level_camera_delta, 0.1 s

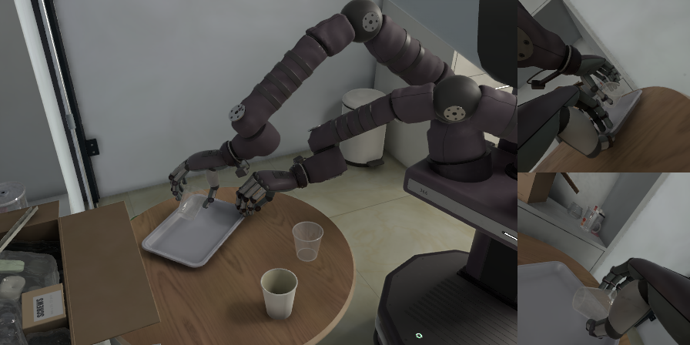R -189 762 1055, -35 94 -3, -94 -34 9, 54, tips 16 6 140, 21 74 141, 4 75 140, -13 74 136, -27 73 121. L -54 802 1062, -61 77 -19, 73 64 22, 8, tips 15 -29 139, 21 -51 141, 4 -53 140, -12 -50 136, -27 -50 121. Camera 1528, -1 55 84, 100 2 0

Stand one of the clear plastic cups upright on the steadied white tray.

R495499490522486500496t500501500i500498500m500499500r500499500l500501500 L501504500500500499492t501493499i500504498m500505498r499501500l500500500
